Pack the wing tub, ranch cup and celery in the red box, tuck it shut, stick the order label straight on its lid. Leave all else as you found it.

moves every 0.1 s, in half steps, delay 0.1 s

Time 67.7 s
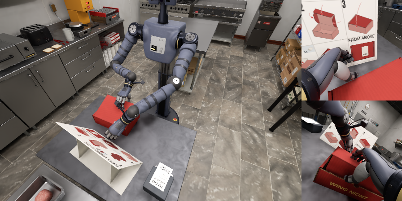C546 R462685418495591458460460417069t515507624i522589625m504592625r487590622l473587609e429666525 L442694373452583529551500586041t515482625i521426625m504426625r487425622l473423609e543639424

R509504516516500493500t500495500i500504500m500502500r500504500l500506499 L509490487494498500500
R505508510510500495500t500489500i500510500m500507500r500507500l499513495 L522478471486496501500t500500499
R502510504t500485499i500514499m500512500r500513500l499515494 L550472455476494501500t500498500
R502514504500500500500m500512500r501513499l500508496 L576474454470492502500
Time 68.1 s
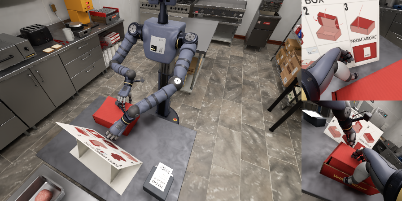C546 R464686422501595469458472413082t515500625i522595625m504599625r487596622l473595607e428664523 L444692370451584524549504587042t515483624i521426625m504426625r487425622l473423609e546639423

R502518502m499508500r501510499l499507497 L596482459468490502500
R502520502496500500500r501507499 L602486467468490502500t500499500
R502522502i499499500 L605492470466492502500
R500522502498500500500m500499501r500499500 L605494474466492502500
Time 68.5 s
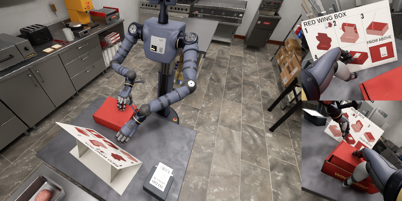C546 R464689422500595468459471414096t515488623i522607624m504611625r488611621l472603603e429665525 L463688361450586500543525587040t515481625i521426625m504426625r487425622l473423609e568642419

R500520500m500497501r499495501 L605498476466492502500
R500520502500500502500m500496501r499495501 L607502478466490502500
R500516500m500495500 L609506480466490502500e581544550
R500514500m500494501 L609506480466490502500
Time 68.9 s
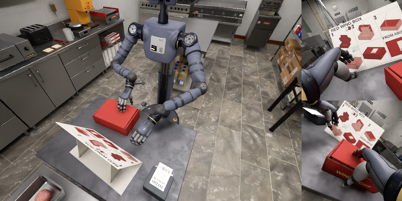C546 R465693423499594466459469414096t515488623i521606624m504612625r487609621l472603603e430667527 L486687355449583475538547580040t515481624i521426625m504426625r487425622l473423609e589651426

R500510500m500493501r500498500 L607508480466490502500
R500506500 L607510482466490502500
R500494500m500493501r500499500 L607514484466490502500
R500480500m500492501 L609516484466490502500
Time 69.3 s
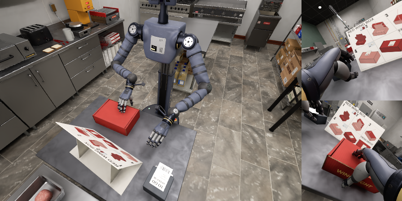C546 R465694423499594466459468414096t515488623i521606624m504610624r487607621l472603603e430667528 L509687350451572452532567568040t515481624i521426625m504426625r487425622l473423609e602662440

R496464500500500498500m499493501 L609522484466490500500
R490456505500498498500m500500501e480482493 L609528484468490500500
R469458516504496496500m500503500e462472510 L596532489474490499500
R445462527506494494500e448462531 L570530492478492501500
